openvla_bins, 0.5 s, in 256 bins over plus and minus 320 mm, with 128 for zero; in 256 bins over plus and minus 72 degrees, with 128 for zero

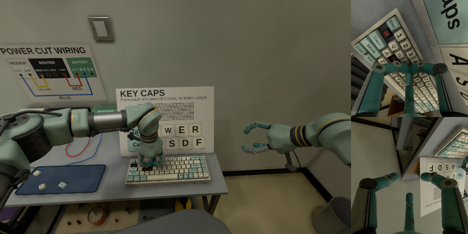R 284 93 548, -44 23 87, -84 -44 -31, 56, tips 0 -36 147, 31 18 147, -31 18 146. L -88 189 585, 0 80 60, -6 -60 80, 0, tips 0 7 133, 7 -4 133, -7 -4 133. Base. Camera 534, 0 -80 -60

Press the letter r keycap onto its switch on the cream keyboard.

128 128 128 128 128 128 100 128 128 128 128 128 128 128 128 128 111 119 117 138 117 116 29 128 133 128 133 126 129 123 125 129 128 128 128
